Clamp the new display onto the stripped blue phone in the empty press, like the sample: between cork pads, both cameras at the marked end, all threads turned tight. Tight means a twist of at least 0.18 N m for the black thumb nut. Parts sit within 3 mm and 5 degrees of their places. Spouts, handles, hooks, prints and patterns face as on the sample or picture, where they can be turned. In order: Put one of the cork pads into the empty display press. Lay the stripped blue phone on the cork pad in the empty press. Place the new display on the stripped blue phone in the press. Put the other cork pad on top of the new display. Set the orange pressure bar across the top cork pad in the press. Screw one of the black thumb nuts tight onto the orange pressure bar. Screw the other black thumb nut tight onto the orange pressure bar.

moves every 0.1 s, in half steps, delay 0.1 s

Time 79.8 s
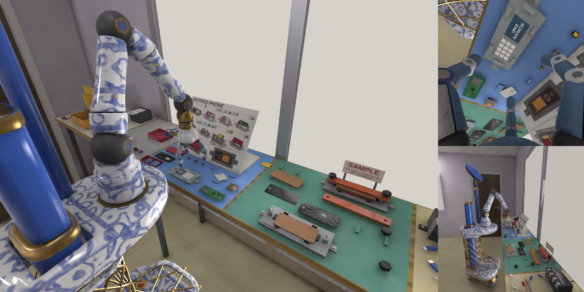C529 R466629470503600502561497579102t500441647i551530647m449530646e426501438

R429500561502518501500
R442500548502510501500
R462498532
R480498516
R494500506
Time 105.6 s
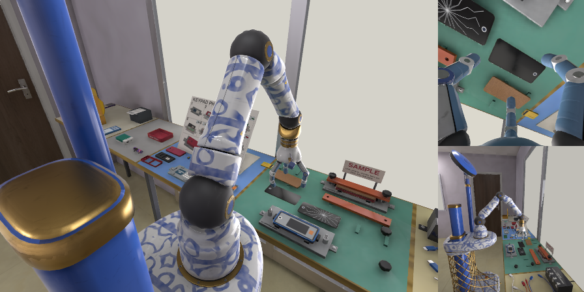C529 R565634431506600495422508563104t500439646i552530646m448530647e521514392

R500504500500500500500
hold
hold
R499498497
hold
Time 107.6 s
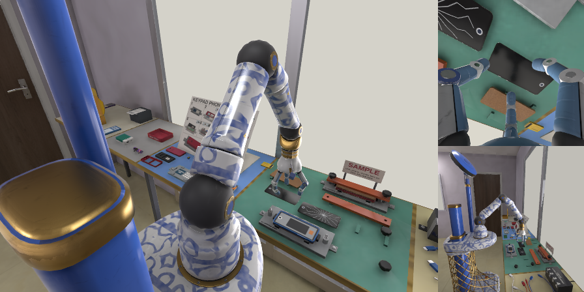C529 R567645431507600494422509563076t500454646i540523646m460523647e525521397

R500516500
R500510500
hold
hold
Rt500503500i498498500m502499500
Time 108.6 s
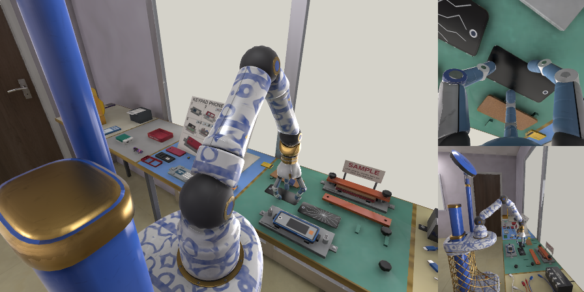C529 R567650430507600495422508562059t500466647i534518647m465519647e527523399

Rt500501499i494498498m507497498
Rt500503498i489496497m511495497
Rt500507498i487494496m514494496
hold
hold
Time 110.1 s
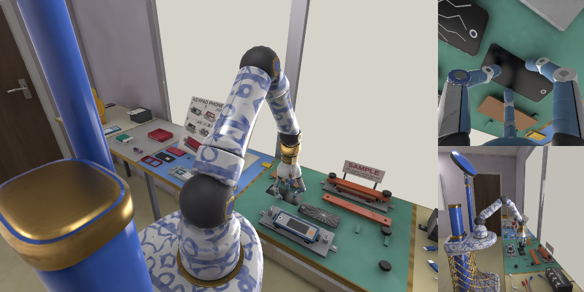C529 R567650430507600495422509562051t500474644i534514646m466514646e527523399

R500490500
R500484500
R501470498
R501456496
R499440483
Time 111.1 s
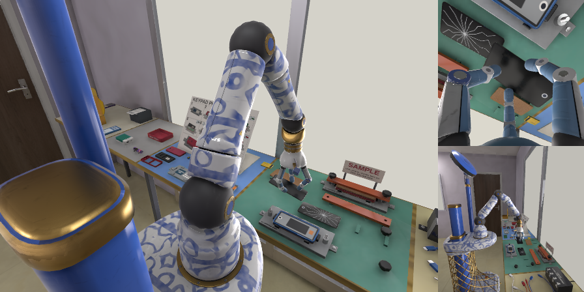C529 R567631418510599493422513562050t500474644i533514646m467514646e520509386

R494500407490498489500
R495506406490500489500
R496514414491500492500
R498524427493500493500
R497532453494500494500
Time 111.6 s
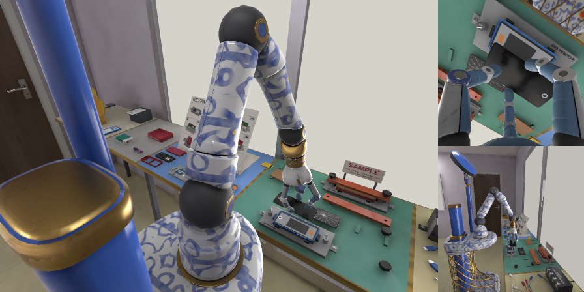C529 R566632393519597486423524559050t500474644i533514646m467514646e515504378

R498534475
R500528488
R501520496498500499500
R500512500
R499508502
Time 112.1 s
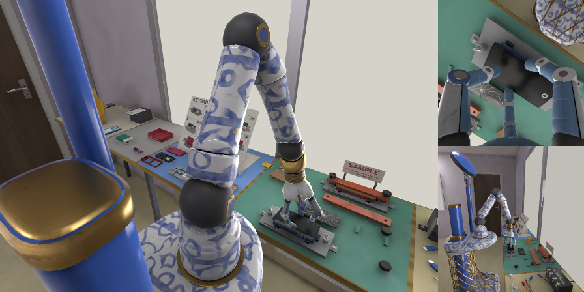C529 R566639386522596483424527559050t500474644i533514646m467514646e517507383

hold
hold
hold
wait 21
R502504501499500497500
R502506501
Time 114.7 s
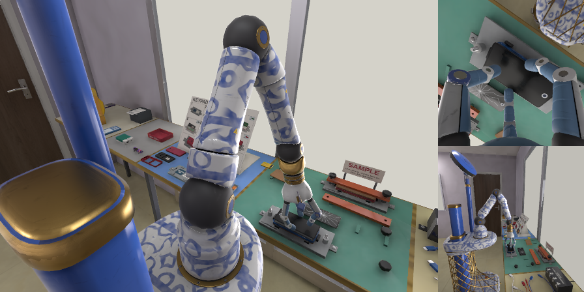C529 R566641386522596483424528559050t500474644i533514646m467514646e517508384

R499508502
R500508500
R500510500
R500508500
hold
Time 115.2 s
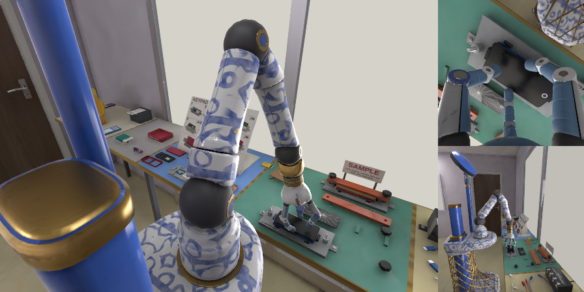C529 R566643387523596483424529558050t500474644i533514646m467514646e517509387

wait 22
Rt500498500i489498497m510498497
Rt500492502i496501499m504501499
Rt500485502i503506500m497505500
Rt500485502i506507500m495507500
Ri506508501m495508501
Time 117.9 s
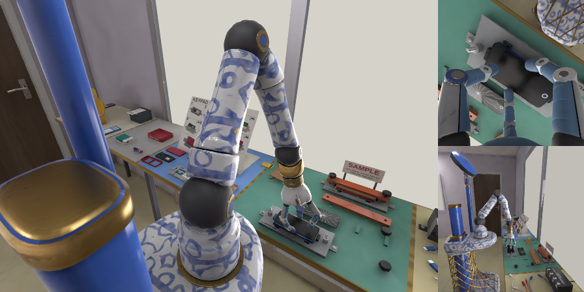C529 R566643387523596483424529558055t500466646i533515646m467516646e517510387

Ri506507501m495507501
Ri506507501m495506501
Rm494506501
Ri507506501
Rm493505501
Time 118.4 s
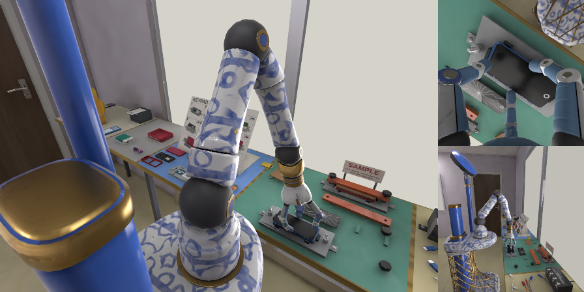C529 R566643386523596483424529559068t500457646i536521646m465521646e517509387

Ri500499500
R502500501498500499500i497497500m493505501
Rm493506501
R499498502m495504500
R500490500m502498500
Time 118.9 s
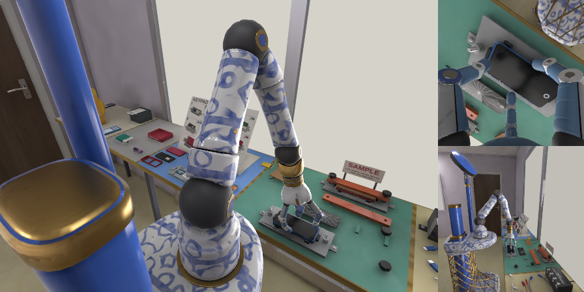C529 R566643387523596483424529558075t500457646i539523647m459525647e517509388

R500486500
R500482500m504496500
R500478500
R500480500
hold
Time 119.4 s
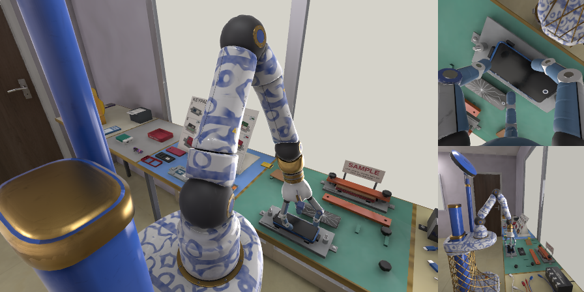C529 R566639387524596482424529558072t500457646i538522647m461522647e515507384

R500498500
hold
hold
R496506502506500509500t500505500i495497500m505497500
R491512506514500519500t500510500i490494500m510495500
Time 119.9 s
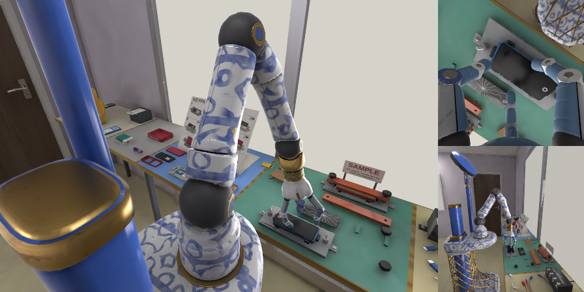C529 R566638387523596483424529558072t500457646i538522647m462522647e515506383

R490514505516500523500t500503500i495497499m505497499
R488514507516500523500t500501500i499499499
R487514508517500521500t500504500i497498500m503498500
R490514508516500520500t500505499i495497499m505497499
R494508506510500514500t500501500i499499500m501500500
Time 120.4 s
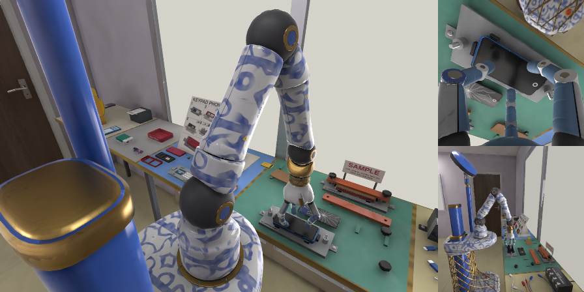C529 R562642389504600497421505561056t500464647i531518647m469518646e528506373

R496502502506500506500t500501500i498499500m501499500
R498500499t500505499i495497499m505497499
Rt500501500i499499500m501500500
Rt500504499i494497499m506497499
R500502500t500498501i502501501m498501501
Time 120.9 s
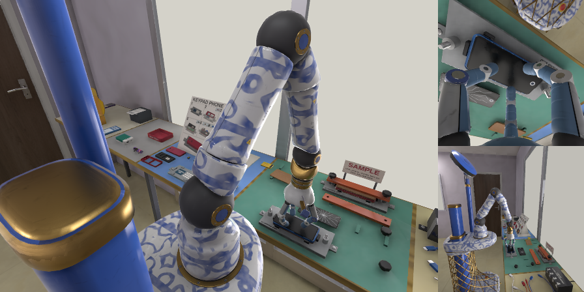C529 R561643389500600500421500561046t500468646i527515646m474515646e532506369

R500504500t500499501
R500506500
R500506500
R500506500
R500506500
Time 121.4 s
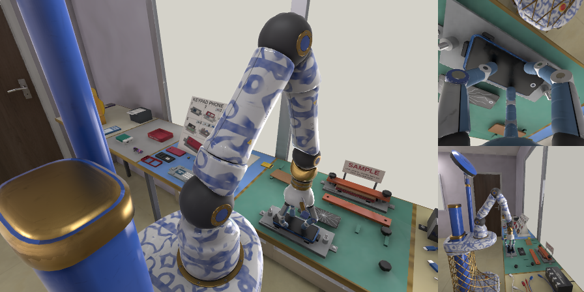C529 R561644389500600500421500561049t500467647i528516647m472516646e533507369

R500500500
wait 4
Ri501501500m499501500
hold
hold
hold
R503502499
hold
R503502499
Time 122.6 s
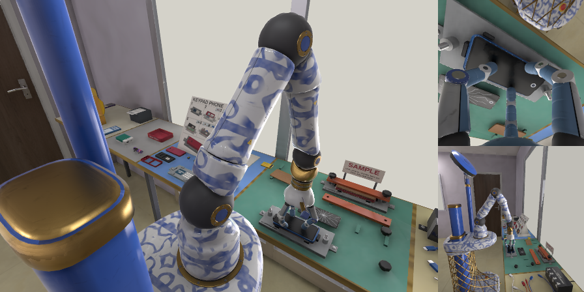C529 R562644389500600500421500561051t500467647i529517646m471517646e533507369

R503502499
R504502498m500500501
Ri500499501
R501500498i500499500
Rm500499500
hold
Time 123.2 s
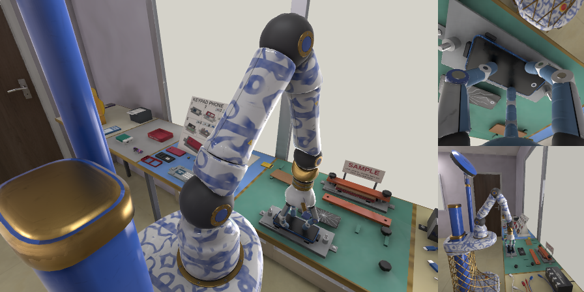C529 R562644389500600500421500561051t500467647i529517647m471517647e534507369

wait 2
R500498500
R500494500
R500488500
R500482500
R500478500
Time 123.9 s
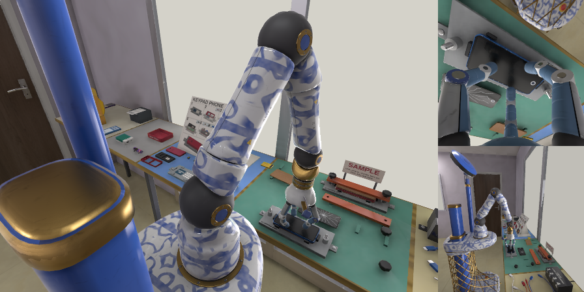C529 R562642389500600500421500561050t500467647i529516647m471516647e533507369

R500478500
R500486500
hold
R500500500
hold
R500496500t500497500i502501500m498501500
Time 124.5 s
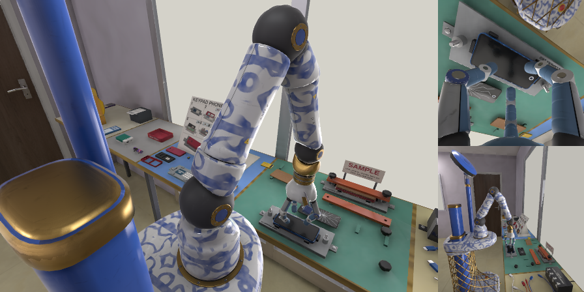C529 R562639389500600500421500561050t500467647i529516647m471516647e530505367

R500484500500502500500t500492500i507504500m493504500
R501470503t500487500i511507500m488507500
R503466517t500488500i511507500m489507500
R508470536498502499500
R515480565i504502500
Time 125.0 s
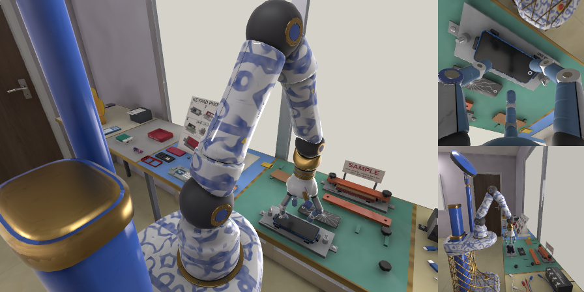C529 R563633390500600500421500562072t500456647i538522647m462522647e526502365

R521488588498504496500
R524496599498506496500
R522500605498506496500
R524500606498506496500
R524500606498504496500
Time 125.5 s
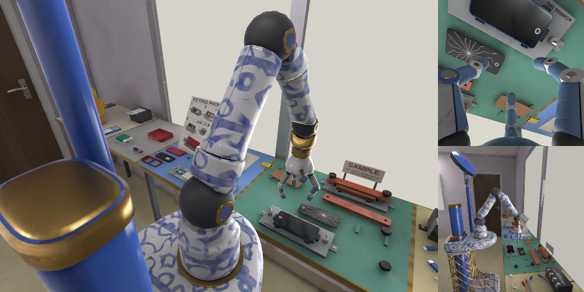C529 R568630413502600497424503565079t500452647i541524647m459524647e528507376

R522500605499504497500
R522500605499506497500
R523502601498506496500
R523504594499504494500
R517508576e503548547
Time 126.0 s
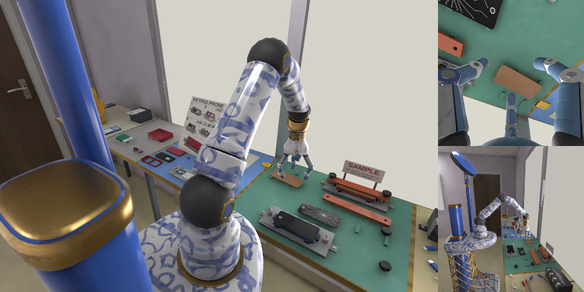C529 R574631441505600494428507569079t500452647i541524647m459524647e531520393

R513512554501502498500
R508514529
R503516509
R502512501
R500510500
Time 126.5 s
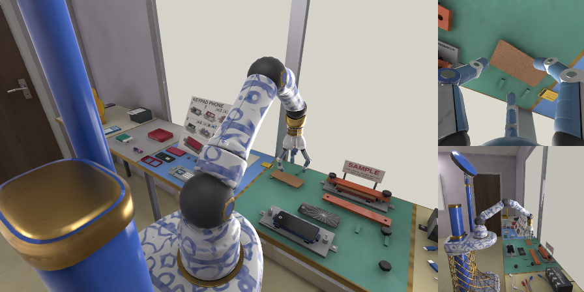C529 R577634454506600493429509570079t500452647i541524647m459524647e532530401

hold
hold
hold
R499518497501500498500
R501536496
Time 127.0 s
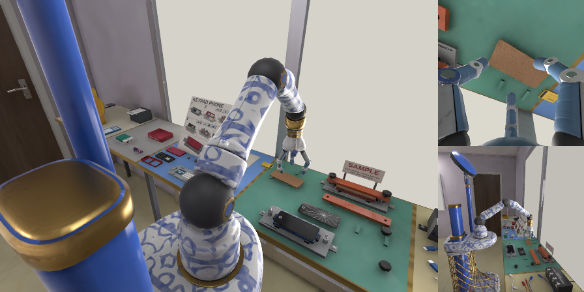C529 R577635454506600494429509570079t500452647i541524647m459524647e533530401

R501544498501500498500
R500540500
R498532499
R500520500
R500514500
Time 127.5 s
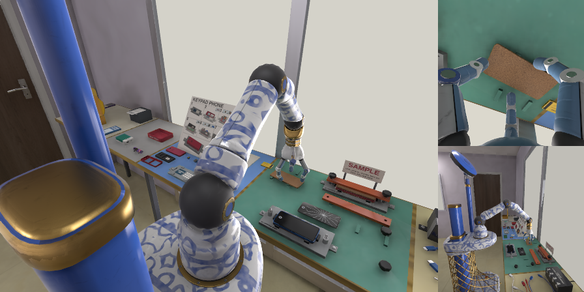C529 R577645453507600494429509570079t500452647i541524647m459524647e534534404

R500508500
hold
hold
R501500498t500503500i498499500m502498500
Rt500509500i493496500m507496500
R502500497t500512500i490494500m510494500
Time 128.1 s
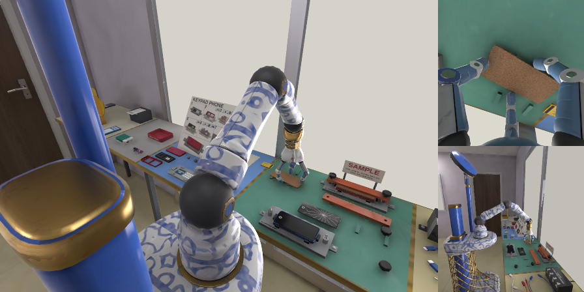C529 R577647453507600495429509570078t500454647i541523647m459523647e534535404

Rt500512500i490494500m511494500
Rt500506500i491495500m506497500
Ri498500500m502500500
Rt500503499i494498498m507497498
Rt500508497i487495496m514493496
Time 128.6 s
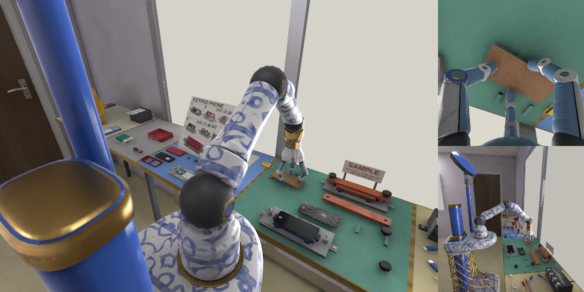C529 R577647453507600495429509570060t500466647i535518647m465519648e534535404

Rt500513495i480491493m520490493
R500500500t500511496i480491494m521490493
hold
Rt500502500
hold
